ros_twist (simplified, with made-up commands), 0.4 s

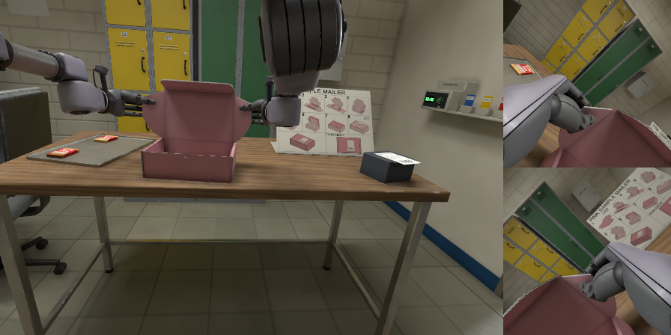R 412 -162 997, 42 89 -16, 90 -43 -2, 0, tips 15 40 123, 21 53 125, 5 52 125, -11 51 121, -29 50 108. L 372 134 997, 64 -75 -16, -76 -65 2, 0, tips 15 -40 124, 21 -53 125, 5 -52 125, -11 -51 122, -29 -50 109. Base. Camera -428 -295 1097, 94 11 -33, 14 -99 6

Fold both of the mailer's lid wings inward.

right_twist: {linear: {x: -0.036, y: 0.025, z: 0.002}, angular: {x: -0.02, y: 0.02, z: -0.04}}
right_gripper: {position: 0.000}
right_thumb: {thumb_x: 0.000, thumb_y: 0.000, thumb_z: 0.000}
right_index: {index_x: 0.000, index_y: 0.000, index_z: 0.000}
right_middle: {middle_x: 0.000, middle_y: 0.000, middle_z: 0.000}
right_ring: {ring_x: 0.000, ring_y: 0.000, ring_z: 0.000}
right_little: {little_x: -0.002, little_y: 0.003, little_z: 0.001}
left_twist: {linear: {x: -0.027, y: -0.035, z: 0.001}, angular: {x: 0.00, y: 0.00, z: 0.02}}
left_gripper: {position: 0.000}
left_thumb: {thumb_x: 0.000, thumb_y: 0.000, thumb_z: 0.000}
left_index: {index_x: 0.000, index_y: 0.000, index_z: 0.000}
left_middle: {middle_x: 0.000, middle_y: 0.000, middle_z: 0.000}
left_ring: {ring_x: 0.000, ring_y: 0.000, ring_z: 0.000}
left_little: {little_x: -0.001, little_y: -0.003, little_z: 0.000}
cmd_vel: {linear: {x: 0.000, y: 0.000}, angular: {z: 0.000}}
